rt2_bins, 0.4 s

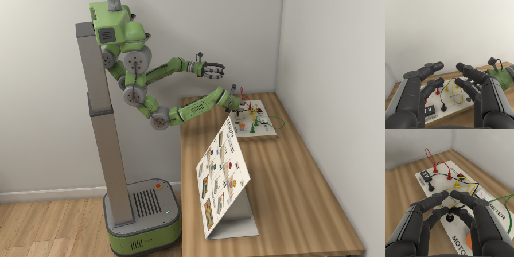R 573 -191 124, 61 53 -58, 67 -74 2, 3, tips 18 -9 146, 18 9 146, -18 9 146, -18 -10 147. L 535 -45 272, 81 -58 -9, -58 -82 0, 23, tips 18 19 146, 18 -20 147, -18 -19 147, -18 19 146. Base. Camera -102 -1689 980, 23 83 -51, 95 -30 -5

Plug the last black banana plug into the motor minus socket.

0 128 128 113 124 130 128 250 128 128 128 128 128 128 128 128 128 128 128 128 128 128 128 128 128 128 208 128 128 128 128 128 128 128 128 128 128 128 128 128 128 128
